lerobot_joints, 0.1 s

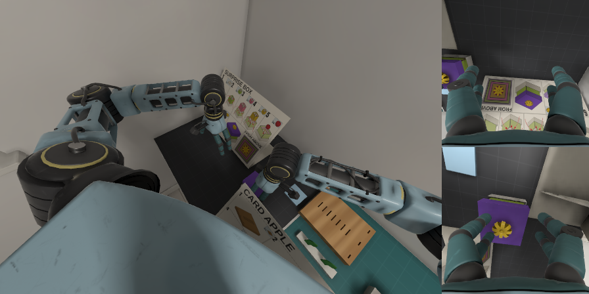R joints 73 22 -98 113 70 -84 -74, 335 -7 123, 0 0 -100, -98 21 0, 73, tips 18 -46 132, 19 44 132, -19 44 132, -19 -46 132. L joints 56 63 -63 123 -105 95 126, 395 234 190, 0 0 -100, 34 94 0, 112, tips 19 66 131, 19 -66 131, -19 -66 131, -19 66 131. Torso joints 781. Base. Camera 113 38 665, 46 28 -84, 52 -86 0
{"right_j1.pos": 73.3, "right_j2.pos": 21.6, "right_j3.pos": -97.7, "right_j4.pos": 112.8, "right_j5.pos": 69.8, "right_j6.pos": -83.5, "right_j7.pos": -74.3, "right_grip.pos": 66, "right_thumb_x.pos": 18.1, "right_thumb_y.pos": -46.0, "right_thumb_z.pos": 131.8, "right_index_x.pos": 18.6, "right_index_y.pos": 43.5, "right_index_z.pos": 131.7, "right_middle_x.pos": -18.6, "right_middle_y.pos": 43.7, "right_middle_z.pos": 131.7, "right_ring_x.pos": -18.6, "right_ring_y.pos": -46.4, "right_ring_z.pos": 131.8, "left_j1.pos": 55.6, "left_j2.pos": 62.9, "left_j3.pos": -62.9, "left_j4.pos": 123.1, "left_j5.pos": -105.0, "left_j6.pos": 94.6, "left_j7.pos": 126.0, "left_grip.pos": 100, "left_thumb_x.pos": 18.7, "left_thumb_y.pos": 66.2, "left_thumb_z.pos": 131.3, "left_index_x.pos": 18.6, "left_index_y.pos": -66.4, "left_index_z.pos": 130.9, "left_middle_x.pos": -18.6, "left_middle_y.pos": -66.2, "left_middle_z.pos": 131.2, "left_ring_x.pos": -18.6, "left_ring_y.pos": 66.2, "left_ring_z.pos": 131.0, "t1.pos": 781.1, "forward.pos": 0.0, "left.pos": 0.0, "turn_left.pos": 0.0}

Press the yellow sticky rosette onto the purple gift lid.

{"right_j1.pos": 76.4, "right_j2.pos": 25.9, "right_j3.pos": -94.4, "right_j4.pos": 117.2, "right_j5.pos": 74.2, "right_j6.pos": -86.5, "right_j7.pos": -75.4, "right_grip.pos": 100, "right_thumb_x.pos": 18.1, "right_thumb_y.pos": -64.8, "right_thumb_z.pos": 131.3, "right_index_x.pos": 18.6, "right_index_y.pos": 66.6, "right_index_z.pos": 130.7, "right_middle_x.pos": -18.6, "right_middle_y.pos": 65.5, "right_middle_z.pos": 131.2, "right_ring_x.pos": -18.6, "right_ring_y.pos": -69.4, "right_ring_z.pos": 129.8, "left_j1.pos": 55.6, "left_j2.pos": 63.0, "left_j3.pos": -62.9, "left_j4.pos": 123.3, "left_j5.pos": -105.0, "left_j6.pos": 94.6, "left_j7.pos": 126.2, "left_grip.pos": 100, "left_thumb_x.pos": 18.6, "left_thumb_y.pos": 66.3, "left_thumb_z.pos": 131.1, "left_index_x.pos": 18.6, "left_index_y.pos": -66.3, "left_index_z.pos": 131.0, "left_middle_x.pos": -18.6, "left_middle_y.pos": -66.3, "left_middle_z.pos": 131.1, "left_ring_x.pos": -18.6, "left_ring_y.pos": 66.1, "left_ring_z.pos": 131.1, "t1.pos": 781.2, "forward.pos": 0.0, "left.pos": 0.1, "turn_left.pos": 0.0}
